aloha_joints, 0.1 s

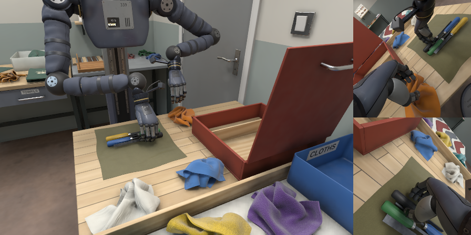R joints 27 13 -66 96 7 -82 60, 428 22 827, -17 -2 -98, 98 12 -17, 29, tips 16 25 124, 21 69 125, 4 69 125, -13 69 121, -27 70 109. L joints -4 64 -55 143 -5 -65 65, 282 188 903, 0 0 -100, -97 25 0, 29, tips 15 -25 124, 21 -69 125, 4 -69 125, -12 -70 122, -27 -72 109. Torso joints 809. Base. Camera 1165 -195 1304, -81 37 -46, 41 91 1
[-0.064, 1.114, -0.955, 2.501, -0.091, -1.134, 1.134, 0.30, 0.015, -0.025, 0.124, 0.021, -0.069, 0.125, 0.004, -0.069, 0.125, -0.012, -0.070, 0.122, -0.027, -0.072, 0.109, 0.480, 0.227, -1.159, 1.682, 0.122, -1.428, 1.048, 0.30, 0.016, 0.025, 0.124, 0.021, 0.069, 0.125, 0.004, 0.069, 0.125, -0.013, 0.069, 0.121, -0.027, 0.070, 0.109, 0.809, 0.000, 0.000, 0.000]

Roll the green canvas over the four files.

[-0.064, 1.114, -0.955, 2.501, -0.091, -1.134, 1.134, 0.31, 0.015, -0.024, 0.124, 0.020, -0.068, 0.125, 0.004, -0.069, 0.125, -0.012, -0.069, 0.122, -0.027, -0.072, 0.109, 0.480, 0.228, -1.159, 1.682, 0.122, -1.428, 1.048, 0.31, 0.015, 0.024, 0.124, 0.021, 0.069, 0.125, 0.004, 0.068, 0.125, -0.013, 0.070, 0.121, -0.027, 0.072, 0.109, 0.809, 0.000, 0.000, 0.000]
